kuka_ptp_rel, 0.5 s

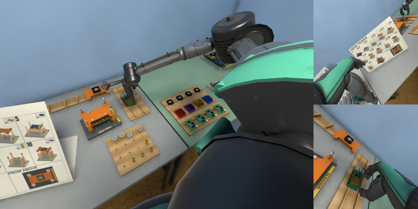R joints 88 60 -116 94 42 -53 79, 529 -361 73, -6 -11 -99, 94 -35 -2, 34, tips 15 22 124, 24 71 125, 6 71 125, -10 40 65, -21 39 59. L joints 54 109 -49 122 110 -51 -14, 383 371 314, 0 0 -100, -88 48 0, 96, tips 15 12 123, 21 -106 124, 4 -106 125, -13 -107 122, -28 -104 102. Torso joints 337. Base. Head -46 46. Camera 74 -58 593, 45 -50 -74, -72 -70 3

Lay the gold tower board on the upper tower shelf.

R: PTP_REL {A1 -1.56, A2 -0.48, A3 0.03, A4 -1.62, A5 -0.65, A6 1.90, A7 0.38}
R: GRIP(36.1)
R: SET_index({index_x 0.0, index_y 1.6, index_z 0.0})
R: SET_middle({middle_x 0.0, middle_y 1.6, middle_z 0.0})
L: PTP_REL {A1 -0.01, A2 0.00, A3 0.06, A4 0.08, A5 -0.06, A6 -0.01, A7 0.11}
